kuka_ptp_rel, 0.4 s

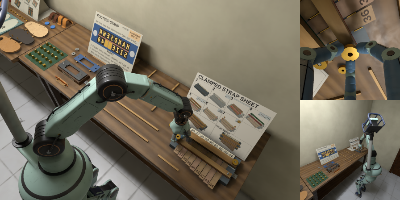R joints 38 37 89 7 47 -165, 422 -346 898, 1 -1 -100, -53 85 -1, 24, tips 0 -20 145, 18 10 145, -17 11 146. Torso joints 268. Base. Camera -120 -605 1954, 47 39 -79, 64 -77 0

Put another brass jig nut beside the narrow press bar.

PTP_REL {A1 -0.02, A2 0.41, A3 0.12, A4 0.06, A5 -0.54, A6 -0.07}
GRIP(8.4)
